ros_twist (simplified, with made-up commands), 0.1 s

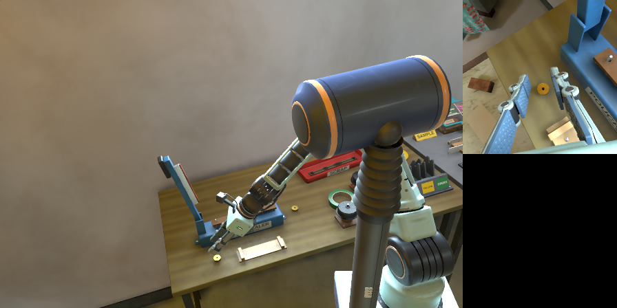R 238 518 80, -1 63 -78, 100 2 0, 35. Base. Camera -523 267 965, 81 16 -57, 11 -99 -13

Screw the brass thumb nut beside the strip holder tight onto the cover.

twist: {linear: {x: 0.000, y: 0.010, z: 0.000}, angular: {x: 0.00, y: 0.00, z: 0.00}}
gripper: {position: 0.035}
cmd_vel: {linear: {x: 0.000, y: 0.000}, angular: {z: 0.00}}
